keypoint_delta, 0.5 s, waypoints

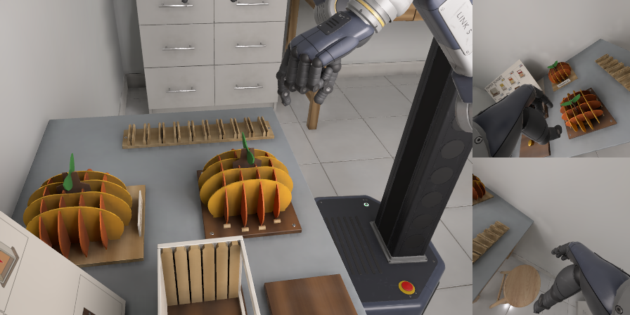R -59 287 1034, 0 100 0, -100 0 -8, 96, tips 15 -12 123, 21 106 124, 4 106 125, -13 107 122, -28 104 102. L 113 306 574, -9 100 -1, 95 8 29, 25, tips 15 -19 124, 15 -75 125, 6 -44 74, -10 -40 66, -22 -39 59. Base. Camera 539, 2 60 80, 100 -3 0

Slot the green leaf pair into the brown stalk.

done
